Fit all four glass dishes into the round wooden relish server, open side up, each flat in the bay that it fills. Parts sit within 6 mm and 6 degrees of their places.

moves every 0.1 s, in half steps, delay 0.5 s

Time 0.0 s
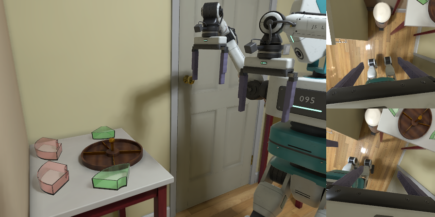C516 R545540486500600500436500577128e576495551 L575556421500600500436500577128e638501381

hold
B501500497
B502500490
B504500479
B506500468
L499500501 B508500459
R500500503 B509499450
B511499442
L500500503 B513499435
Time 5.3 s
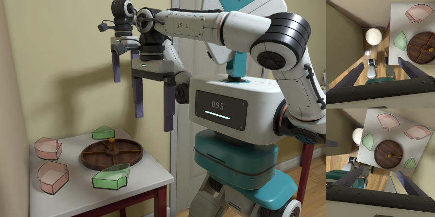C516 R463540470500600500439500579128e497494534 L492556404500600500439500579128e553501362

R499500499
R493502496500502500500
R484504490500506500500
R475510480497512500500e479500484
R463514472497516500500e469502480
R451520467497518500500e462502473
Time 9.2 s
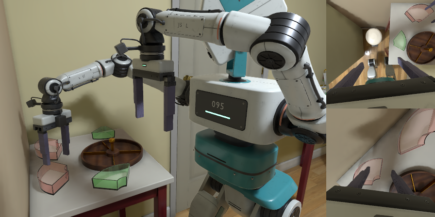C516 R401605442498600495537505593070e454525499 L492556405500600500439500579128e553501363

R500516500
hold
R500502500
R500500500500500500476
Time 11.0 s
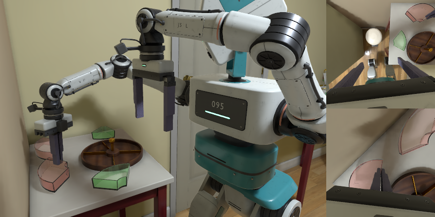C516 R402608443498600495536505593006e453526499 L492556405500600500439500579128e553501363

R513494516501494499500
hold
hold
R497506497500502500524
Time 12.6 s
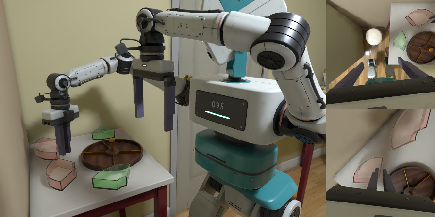C516 R406602448498600495537505593024e456522507 L492556405500600500439500579128e553501363

hold
R500514500500502500500
R499528501
R497536503
R499536501
R500528500
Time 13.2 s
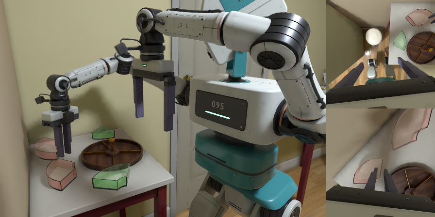C516 R406603447498600495537505593024e456523507 L492556405500600500439500579128e553501363

R500518500
R500508500
hold
hold
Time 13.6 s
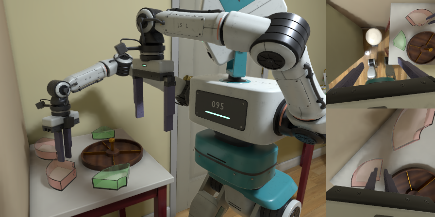C516 R406609448498600495538505592024e455524507 L492556405500600500439500579128e553501363

R500500500500500500476
hold
hold
hold
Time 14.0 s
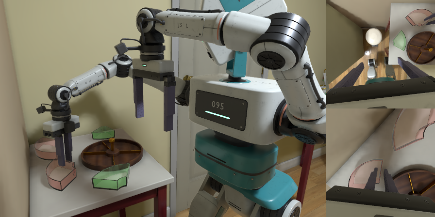C516 R406612448498600495538505592024e454526506 L492556405500600500439500579128e553501363

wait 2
R500498500
R503484503
R506466506499496499500
R513442513499492499500
R520424526500486500500
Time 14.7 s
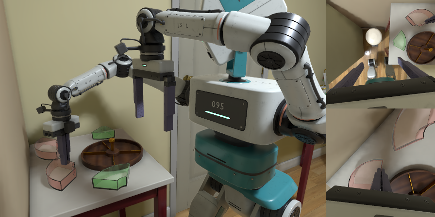C516 R406612448498600495538505592003e454526506 L492556405500600500439500579128e553501363

R531418540500480500500e524484555
R539424548500474500500
R544448555500470500500
R546470555500470500500
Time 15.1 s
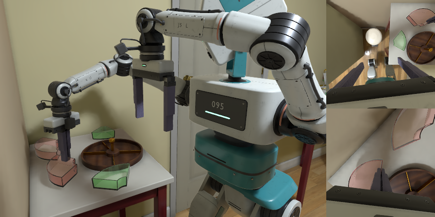C516 R407608449499600495536505593003e455524507 L492556405500600500439500579128e553501363

R545488554500470497500
R542500551500472497500
R534506543501478499500
R525506531500484500500
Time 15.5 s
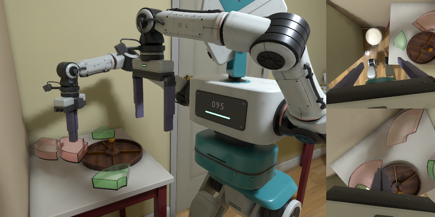C516 R414591458498600495520506598003e460521519 L492556405500600500439500579128e553501363

R517506520500490500500
R508506511499494499500
hold
R501502501
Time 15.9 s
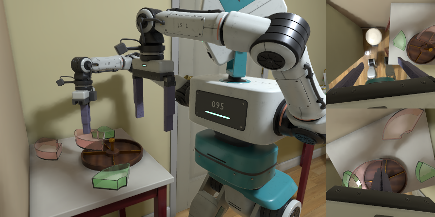C516 R423589469500600494499506600003e466525533 L492556405500600500439500579128e553501363

hold
hold
hold
R500510500
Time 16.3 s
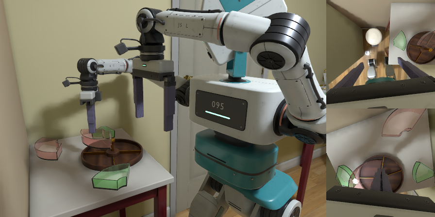C516 R426591473500600494492506599003e468530539 L492556405500600500439500579128e553501363

R500526500
R500542500
R499552499
R500556500
R500554500
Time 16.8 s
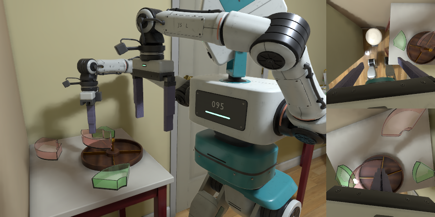C516 R426591473500600494492506600003e468530539 L492556405500600500439500579128e553501363

R500544500e494518500
R500532500e496512499
R500522500e499510501
R500512500
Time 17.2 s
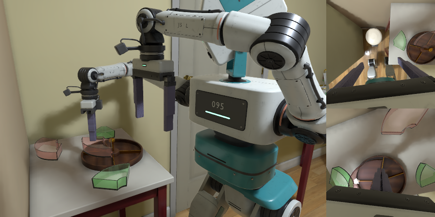C516 R426601473501600495492505600003e468533539 L492556405500600500439500579128e553501363

R501504499
hold
hold
hold
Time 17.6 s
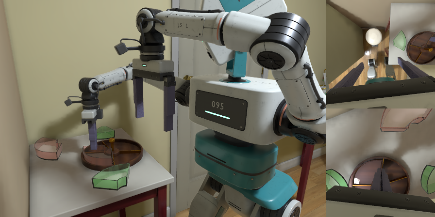C516 R426610473501600495492505600003e467536539 L492556405500600500439500579128e553501363

R500502500500500500521
hold
hold
hold
hold
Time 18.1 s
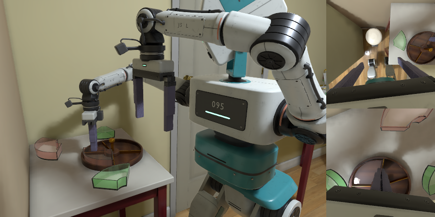C516 R426611473500600494492506600003e467536540 L492556405500600500439500579128e553501363

hold
R500494500
R500482500
R500468497500498500500
R504458493500496500500
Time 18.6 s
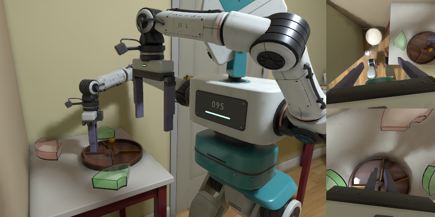C516 R426611473500600494492506600024e467536539 L492556405500600500439500579128e553501363

R513462482501492499500
R520472466501484499500
R528486452500478500500
R537496441500472500500
R543500432500468500500
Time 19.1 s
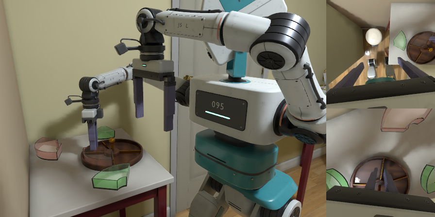C516 R426607473500600494491506599024e467536539 L492556405500600500439500579128e553501363

R544502428500466500500
R544504428499466499500e480478446
R544504428499466499500
R543506432499468499500
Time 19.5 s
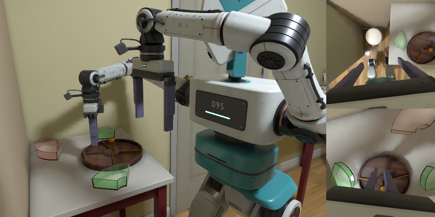C516 R431601466501600495481505598024e466530535 L492556405500600500439500579128e553501363

R538504439499472501500
R531504449497476500500
R523502460499482499500
R514502475499488499500
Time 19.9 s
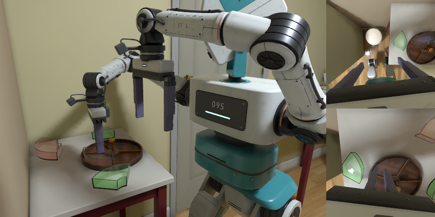C516 R440602451502600496457504590024e462523524 L492556405500600500439500579128e553501363

R507502487
R504502496500498500500
R501500499
hold
